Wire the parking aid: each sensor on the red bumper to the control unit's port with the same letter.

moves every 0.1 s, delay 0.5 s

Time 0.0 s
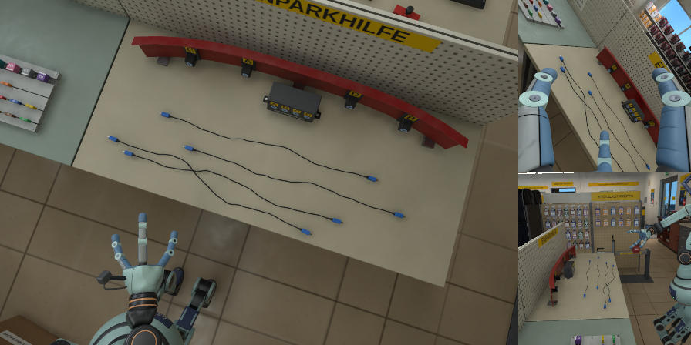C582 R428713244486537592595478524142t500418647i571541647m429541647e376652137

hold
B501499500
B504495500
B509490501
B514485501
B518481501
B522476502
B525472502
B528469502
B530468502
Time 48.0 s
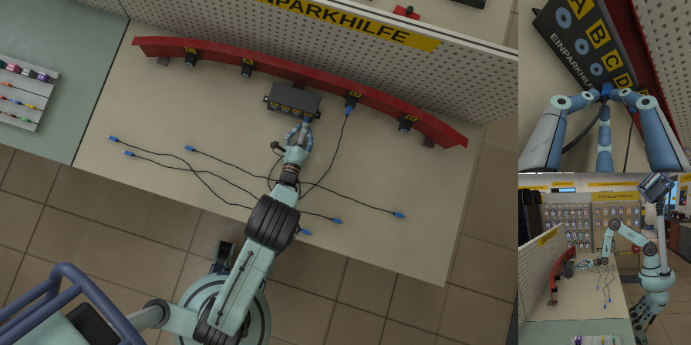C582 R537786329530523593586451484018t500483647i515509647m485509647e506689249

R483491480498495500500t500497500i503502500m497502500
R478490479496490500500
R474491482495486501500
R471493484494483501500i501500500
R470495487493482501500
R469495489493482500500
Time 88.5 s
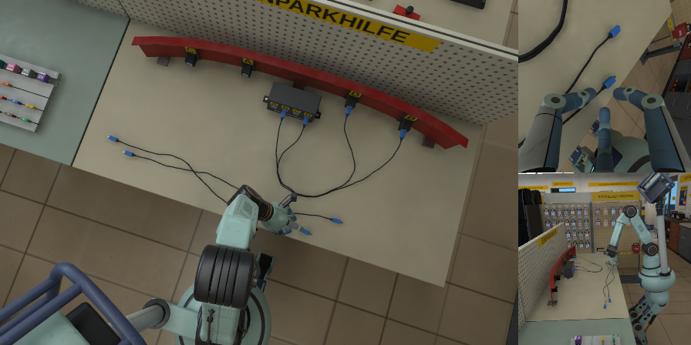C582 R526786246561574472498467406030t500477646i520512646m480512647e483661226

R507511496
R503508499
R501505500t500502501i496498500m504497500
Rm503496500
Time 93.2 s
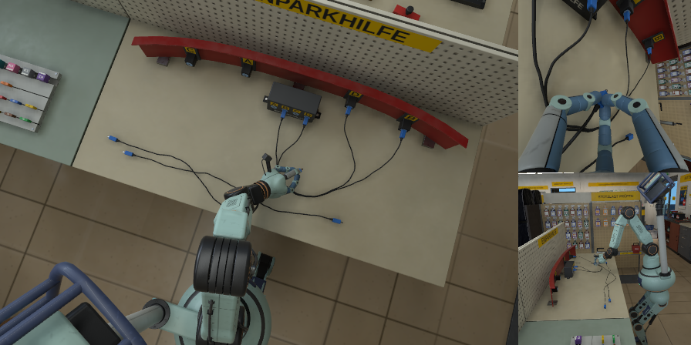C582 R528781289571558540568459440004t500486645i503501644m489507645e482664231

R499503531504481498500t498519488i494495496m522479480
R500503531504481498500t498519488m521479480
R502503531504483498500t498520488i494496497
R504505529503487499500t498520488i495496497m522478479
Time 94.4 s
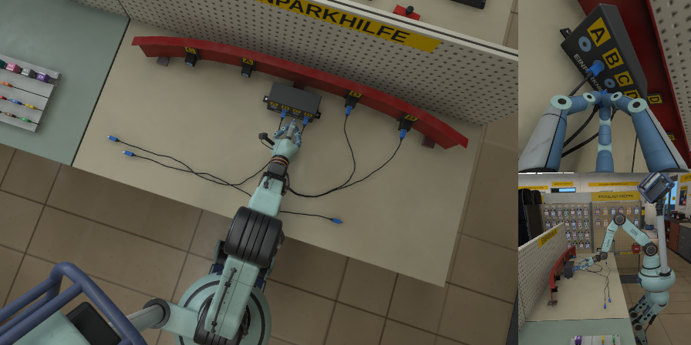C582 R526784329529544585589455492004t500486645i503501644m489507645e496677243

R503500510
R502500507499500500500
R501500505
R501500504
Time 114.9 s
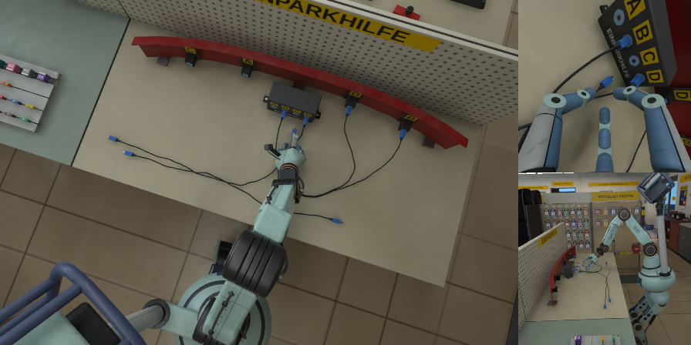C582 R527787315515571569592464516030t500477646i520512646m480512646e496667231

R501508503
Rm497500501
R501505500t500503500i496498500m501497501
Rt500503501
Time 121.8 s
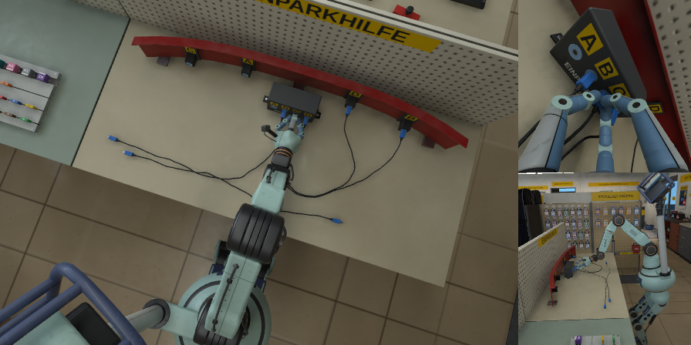C582 R528783336527544586589455495007t500484646i502501642m487510646e497679245

Rt500497501i502501501m489503503
hold
Rt500498501m490504503
R500501498m491505503
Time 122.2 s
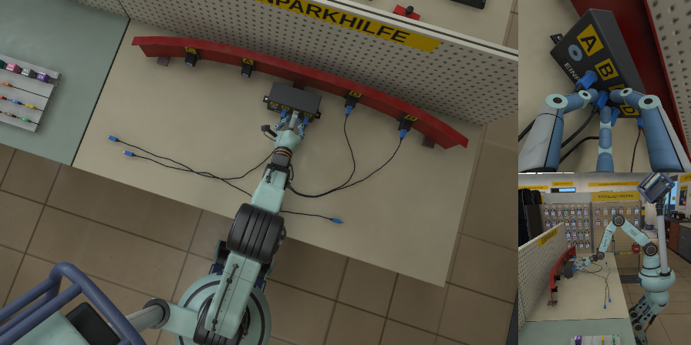C582 R528783336527544586589455495022t500480646i516509645m484511644e497679245

R495498492m491506503
R488494484t500497501i502501501m491507502
R476491480500496500500t500497500i502501500m496504500
R465491480499491500500t500499500m504499499
R457493482497486501500t500501500m508496499
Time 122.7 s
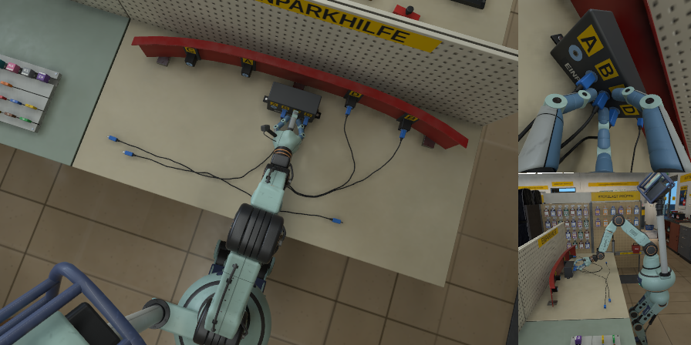C582 R528783336527544586589455495027t500478646i518510646m480509646e497679245

R453494485496484501500t500501499
R449495488496483500500m505498499
R448496490497483500500
R448498492497483500500
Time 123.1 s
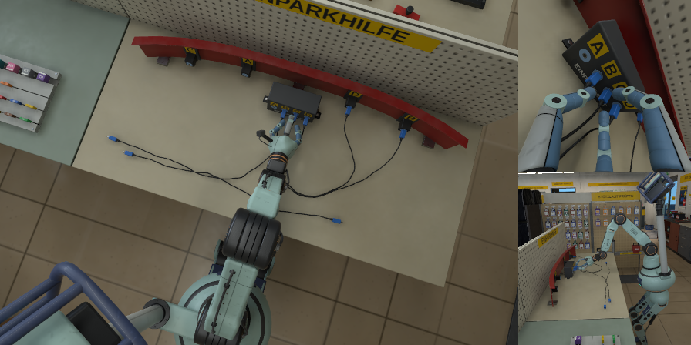C582 R524782331526544586589455496036t500476647i519511647m472515648e494675241

R448499493496483500500
R447498494496484500500
R446499495496483500500
R447500496496483499500
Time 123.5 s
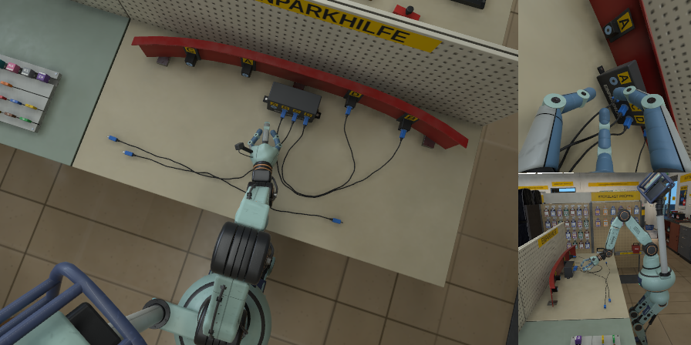C582 R501778323506548588588456519031t500477646i520511646m479512647e489668235

R448500497497483499500
R446500497497483499500
R447501497497483499500
R446501498497483499500
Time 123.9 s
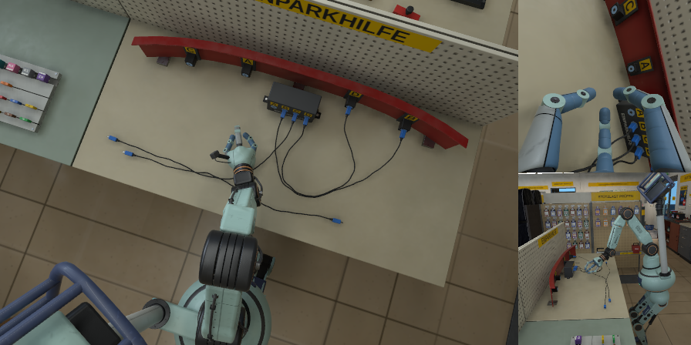C582 R478777320485552584581457541031t500477646i520511646m480512647e483665232

R446502499497483499500
R447503499497483498500
R448503499497483498500
R447503499497483498500
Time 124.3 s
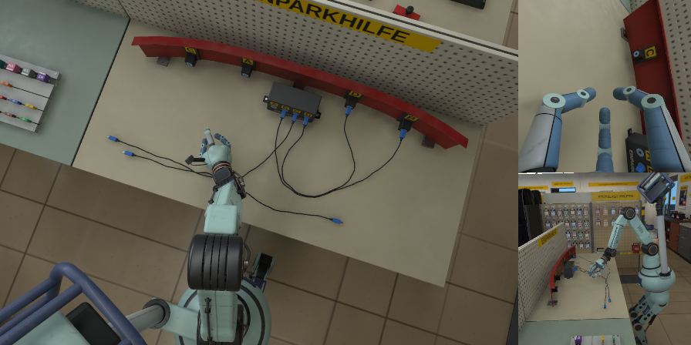C582 R455778318467557575567458561031t500477646i520511646m480512647e478664232

R447504500497484498500
R448505501498484498500
R448505501498483497500
R447506501498483497500
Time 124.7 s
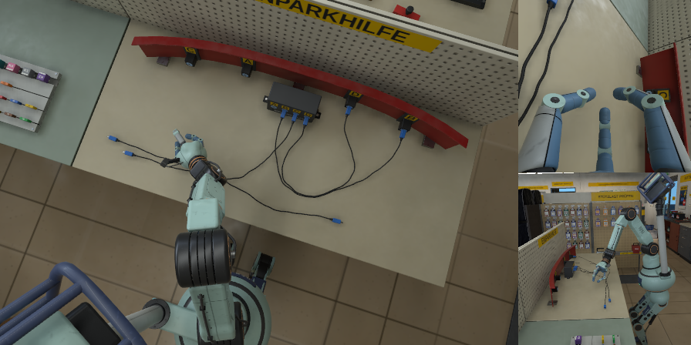C582 R431779317451561562549460578031t500477646i520511646m480512647e472666234

R449508501498484498500
R456512502499486498500
R466513502499488498500
R481508501
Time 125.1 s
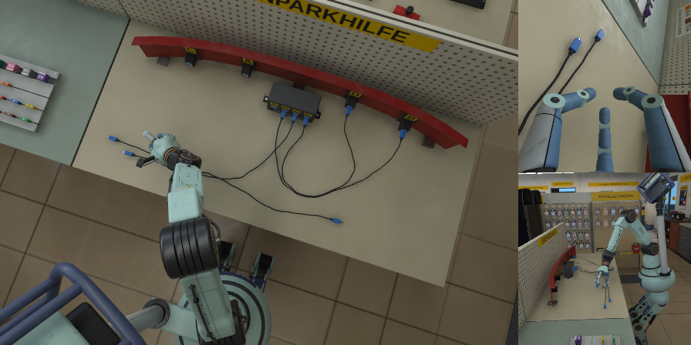C582 R408780317440565546527462588031t500477646i520511646m480512647e464670239

R494503500500498500500
hold
hold
R490504504
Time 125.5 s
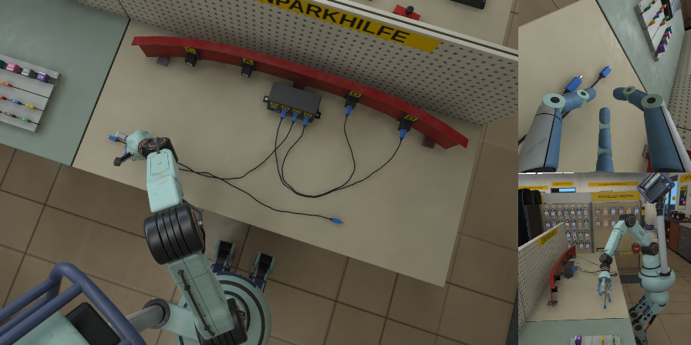C582 R388783317434569531506463593031t500477646i520511646m480512647e455678245

R480509508
R478513509
R481513507
R488512505
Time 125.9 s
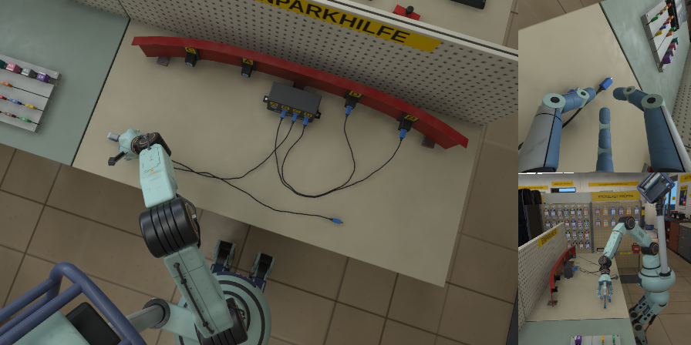C582 R381786317433570525498464593031t500477646i520511646m480512647e452681248

R493511503
R497507501
R499504500500500500500t500499501
R499504501
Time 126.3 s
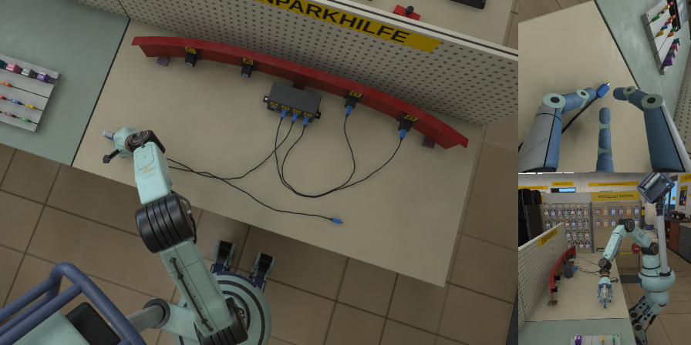C582 R374790320433570525498464593031t500477646i520511646m480512647e448685250

Rm499499500
Rt500502501i496498500m503496500
hold
Rt500502501i496498500m503497500
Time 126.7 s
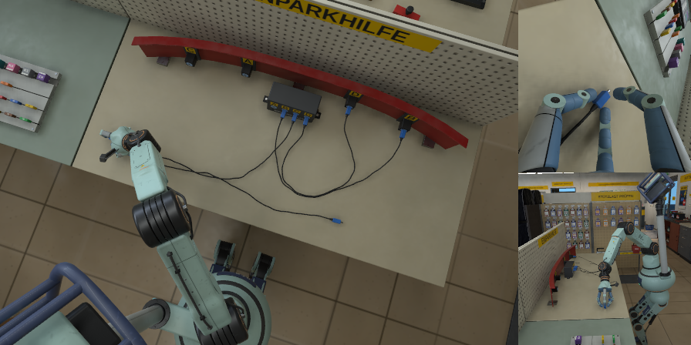C582 R371794321433570525498464593029t500478645i520511646m480512647e445689252

Rt500502501i496498500m503497500
Rt500502501i496498500m503497500
Rt500502501i496498500m503497500
Rt500497501i496497500m499500500
Ri496497500
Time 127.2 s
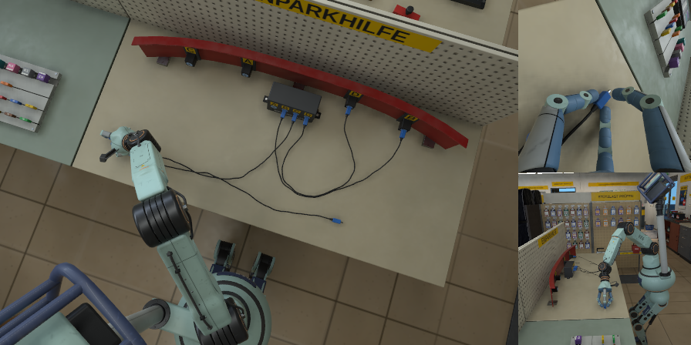C582 R371794321433570525498464593022t500482645i518510646m484511646e445690253

Ri496497500
Ri496498500
Ri495498500
Ri495498500
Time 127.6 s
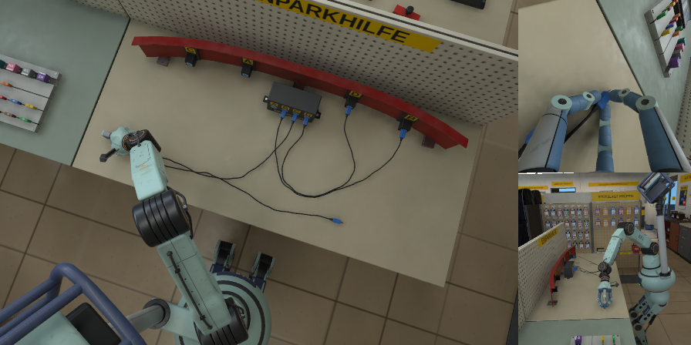C582 R371794321433570525498464593016t500485646i514508646m486509647e445690253

Rt500501500i495498497m504497498
Rt500504499i493496495m507495497
R500501500
R500497500
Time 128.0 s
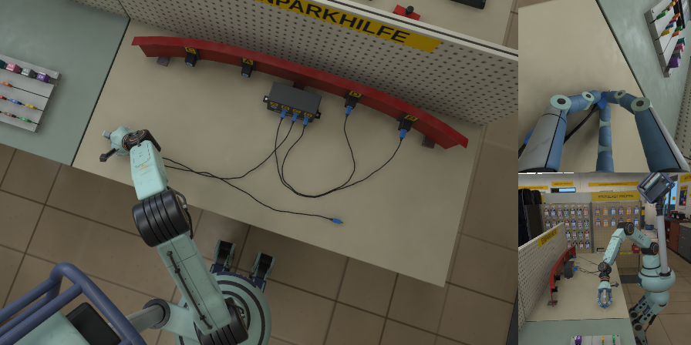C582 R371794321433569525498464593012t500485645i509505647m486509646e445690253

R500492499t500504498i493496496m506496497
R500488499t500505497m507495496
R500485500t500507497i496498498m509494495
R500483500t500508497i495498498m510493495
R500486500i495497497m510493494
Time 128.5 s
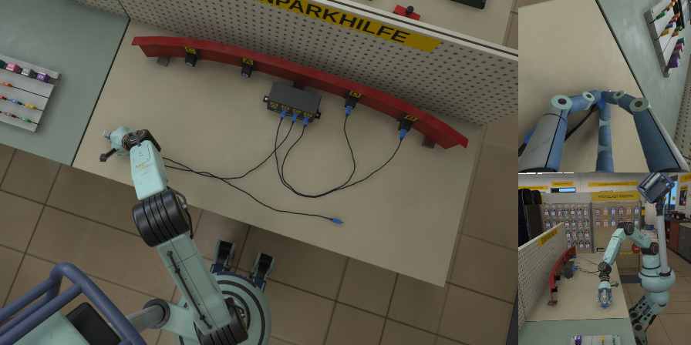C582 R371794322433569525498464593010t500485646i507504646m487508646e445690253

R500494500t500508496i495497497m510492494
hold
hold
hold
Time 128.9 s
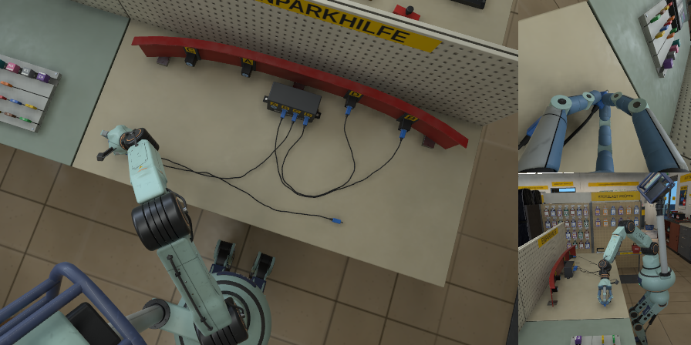C582 R371789321433570525498464593006t500485645i504502644m488508646e446687251

R516490506501506502500t500512494i491494494m514488490
R532481512502512504500t500513493i489493493m516487489
R539482516502516505500m516486489
R538489517502517504500t500514493i490494494
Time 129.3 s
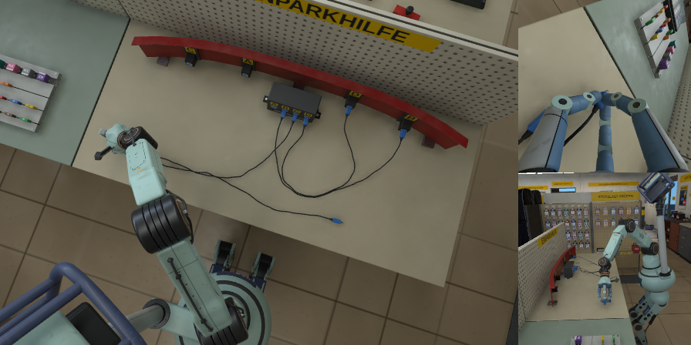C582 R371786321433570525498464593006t500486646i504502645m488508646e447685250

R535494518502518504500i491495494
R533496518503518503500m516486488
R531497518503519503500
R529497517503519503500t499515491i490494493m517485487
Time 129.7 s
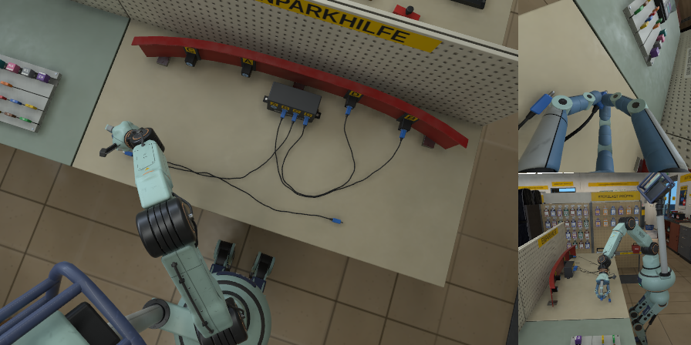C582 R379781325434566534510462592005t500486645i503501644m488508645e450681248

R528498518503519502500t499517490i488493491m519484485
R527499519503519502500t499519488i486492489m522482482
R524500519503519502500t499520488i485491488m523481481
R524501519503519502500t499519488i485491489
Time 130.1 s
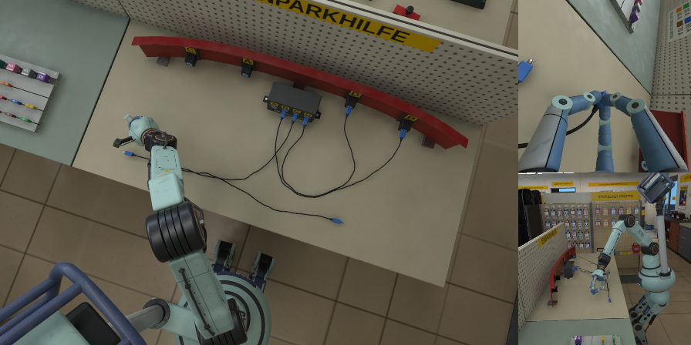C582 R395778333442561553536461585004t500486646i503501644m488507646e456677245

R522501519504519501500t499519488i486491489
R522501520504519501500
R520502520503519501500
R519503521503520501500t499520488i487492490
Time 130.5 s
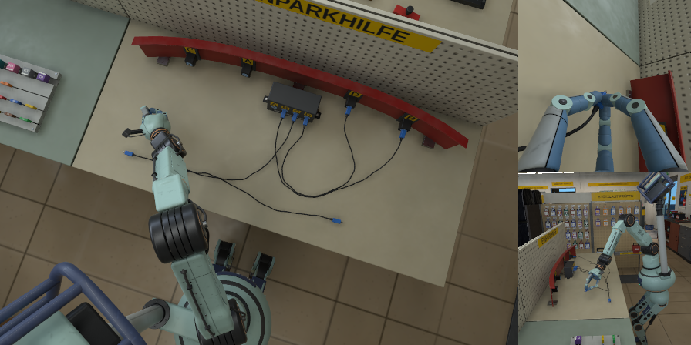C582 R407778341457557570559459570004t500487645i502501644m488507645e458676245

R517504522504520500500
R516504522504519500500
R515505522503519500500t499520488i487492491m523480480
R513505523503519500500
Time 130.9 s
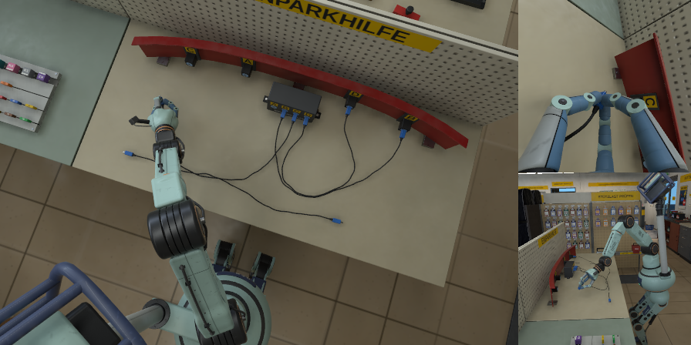C582 R417778350476553582576458549004t500487645i502501644m488507645e456679247

R511506523504519500500t499520488i488493492
R510507523503518500500
R509507522502513499500t499520487i489493492m523479479
R508506520502508499500t499520487
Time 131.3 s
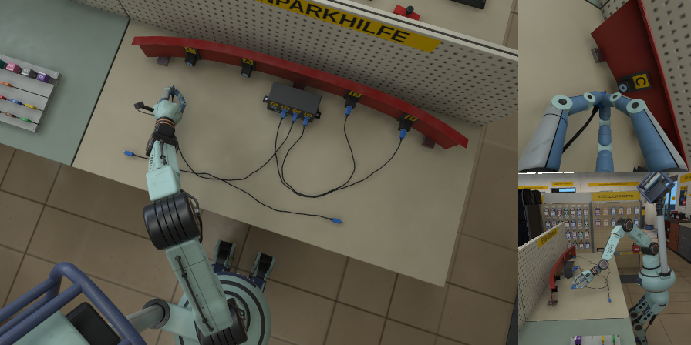C582 R425780360501549587587456524004t500487645i502501644m488507645e452685251

R505504513t499515492i496498498m517482485
Rt499514492i497498498m516483486
Rt499515491
Rt499516491m517482485
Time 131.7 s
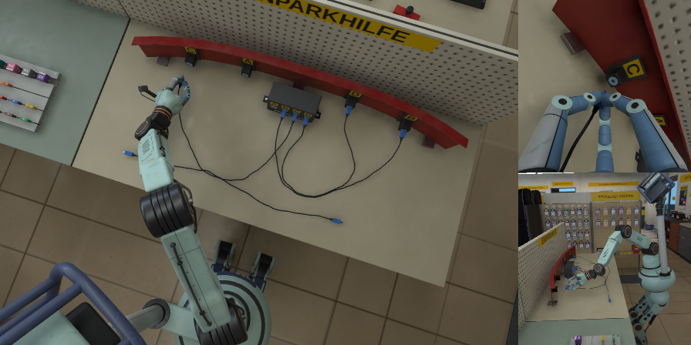C582 R431782370523545586590455499004t500487645i502501644m488507645e447695257

Rt499516491
R501500502t499516491
R503499508499501501500t499516491
R505499514498502501500t499516491
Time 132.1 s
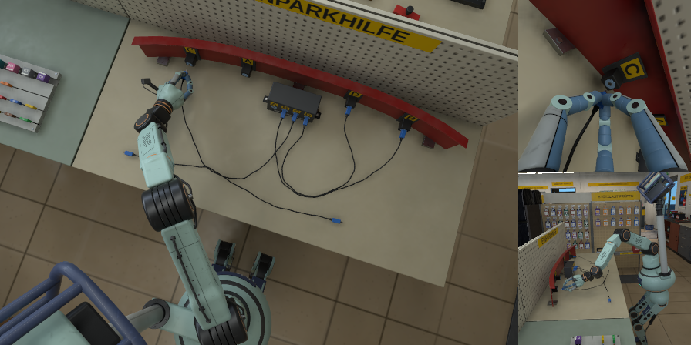C582 R433784374528544585589455494004t500486645i503501644m488507645e446701260

R504500513t499516491
R502500508t499516491
R502500505t499516491
R502500504t499516491
R502500505t499517491i496497498m518482485
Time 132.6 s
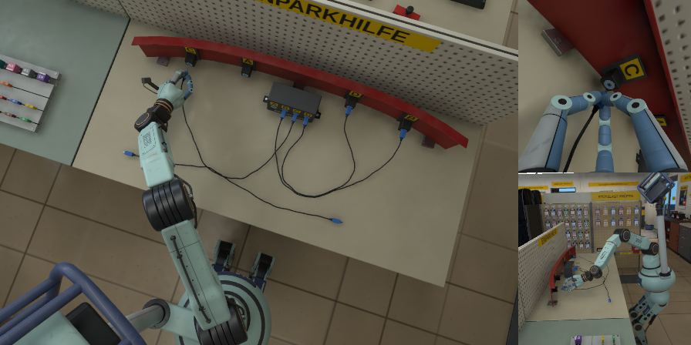C582 R433783375528545585589455494004t500486645i503501644m488507645e446702260

R502500505t499519489i494496497m520480482
R503501506t498521487i492495495m522479479
R503501507t498522486i491494494m524479478
R503502508t498520488i492495495m522480480
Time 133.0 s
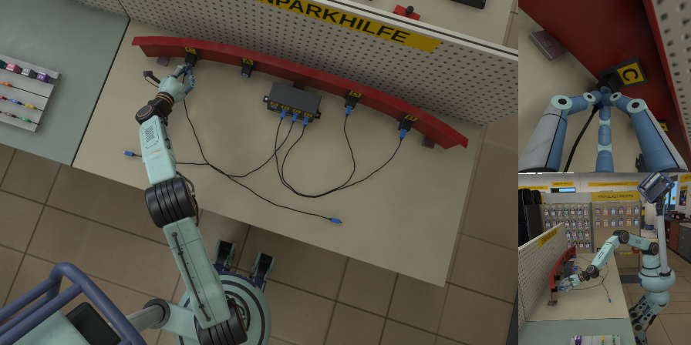C582 R435784379529546584589455493004t500486645i503501644m488507645e446705262

R503503508t498520488
Rt498520488i493495496
Rt498520488
Rt500518490i480489483m523487484
